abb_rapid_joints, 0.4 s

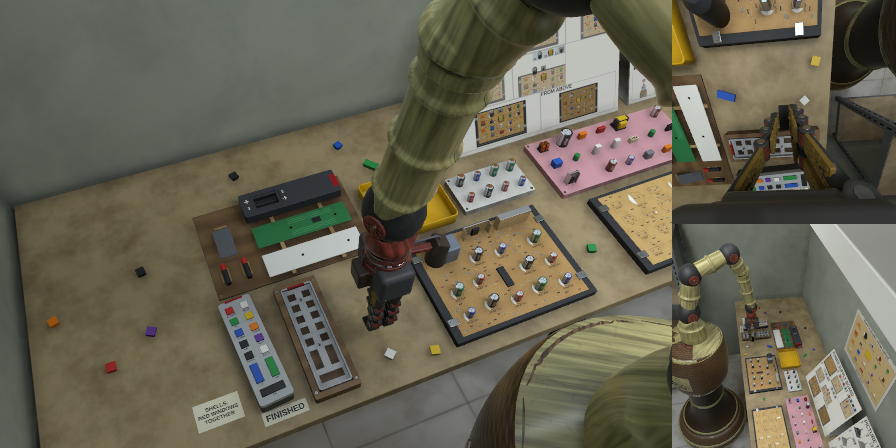R joints 33 13 51 106 -3 10 -63, 356 -215 88, 0 -1 -100, -53 85 -1, 15. Torso joints 276. Base. Camera 342 260 957, 11 -59 -80, -98 -21 2
MoveAbsJ [33.2,13.3,50.6,105.8,-2.6,9.6,-62.6], vmax, fine, tool0;
g_MoveTo 15.4;
Set_torso [275.8];
Set_base [0.0,0.0,0.0];

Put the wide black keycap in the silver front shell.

MoveAbsJ [20.7,14.7,50.1,104.9,1.1,9.7,-55.0], vmax, fine, tool0;
g_MoveTo 11.7;
